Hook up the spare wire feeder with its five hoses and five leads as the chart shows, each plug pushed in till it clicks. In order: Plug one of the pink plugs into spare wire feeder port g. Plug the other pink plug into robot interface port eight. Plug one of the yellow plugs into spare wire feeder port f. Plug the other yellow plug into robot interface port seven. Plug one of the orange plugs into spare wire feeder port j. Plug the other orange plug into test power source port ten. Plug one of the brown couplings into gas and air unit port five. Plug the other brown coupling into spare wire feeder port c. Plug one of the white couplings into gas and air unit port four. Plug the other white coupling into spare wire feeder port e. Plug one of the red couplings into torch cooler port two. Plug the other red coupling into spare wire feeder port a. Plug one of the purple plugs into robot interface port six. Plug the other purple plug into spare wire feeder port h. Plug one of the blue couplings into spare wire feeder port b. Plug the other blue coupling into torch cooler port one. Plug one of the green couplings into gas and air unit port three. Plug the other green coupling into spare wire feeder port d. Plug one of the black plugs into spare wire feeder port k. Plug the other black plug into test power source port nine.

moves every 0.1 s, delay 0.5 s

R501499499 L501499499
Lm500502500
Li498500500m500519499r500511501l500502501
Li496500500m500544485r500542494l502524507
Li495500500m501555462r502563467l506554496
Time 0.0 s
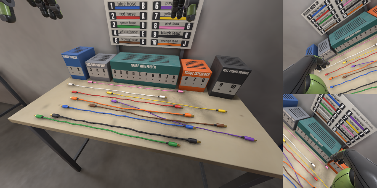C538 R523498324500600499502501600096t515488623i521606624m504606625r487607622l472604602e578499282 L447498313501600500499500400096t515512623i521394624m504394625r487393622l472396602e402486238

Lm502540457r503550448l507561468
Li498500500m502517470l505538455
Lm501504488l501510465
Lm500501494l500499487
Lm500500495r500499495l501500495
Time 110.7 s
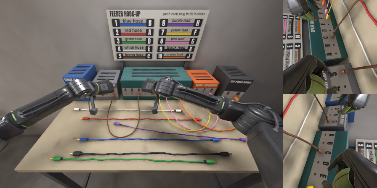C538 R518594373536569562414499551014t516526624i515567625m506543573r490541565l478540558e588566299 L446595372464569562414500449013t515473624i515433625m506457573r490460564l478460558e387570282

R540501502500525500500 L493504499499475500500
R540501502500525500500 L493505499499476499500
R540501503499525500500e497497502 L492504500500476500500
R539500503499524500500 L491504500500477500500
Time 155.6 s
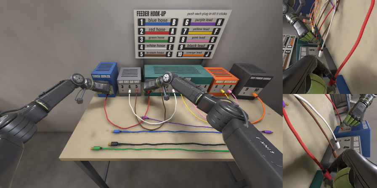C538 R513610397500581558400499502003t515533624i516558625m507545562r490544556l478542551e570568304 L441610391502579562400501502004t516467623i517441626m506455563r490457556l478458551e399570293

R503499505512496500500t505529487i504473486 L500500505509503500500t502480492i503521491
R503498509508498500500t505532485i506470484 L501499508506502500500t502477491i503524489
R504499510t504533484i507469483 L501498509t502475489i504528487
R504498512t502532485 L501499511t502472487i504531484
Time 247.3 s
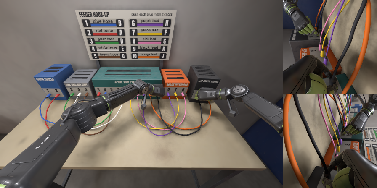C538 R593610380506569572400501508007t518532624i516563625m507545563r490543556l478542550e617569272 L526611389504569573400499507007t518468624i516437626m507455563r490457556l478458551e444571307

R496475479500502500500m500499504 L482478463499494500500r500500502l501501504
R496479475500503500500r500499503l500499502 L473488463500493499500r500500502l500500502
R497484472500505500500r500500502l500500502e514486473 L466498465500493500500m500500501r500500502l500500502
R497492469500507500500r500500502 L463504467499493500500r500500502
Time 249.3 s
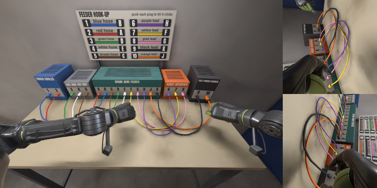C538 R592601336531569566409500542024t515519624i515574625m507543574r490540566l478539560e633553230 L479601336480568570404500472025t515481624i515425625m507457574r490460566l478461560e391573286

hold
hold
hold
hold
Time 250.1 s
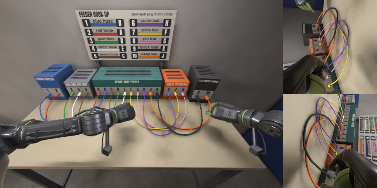C538 R592601336530569566409500542024t515519624i515574625m507543574r490540566l478539560e633553230 L479601335479569570404500472025t515481624i515425625m507457574r490460566l478461560e390573286

hold
hold
hold
hold
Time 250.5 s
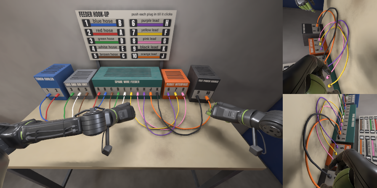C538 R592601336530569566409500542024t515519624i515574625m507543574r490540566l478539560e633553230 L479601335479569570404500472025t515481624i515425625m507457574r490460566l478461560e390573286

done
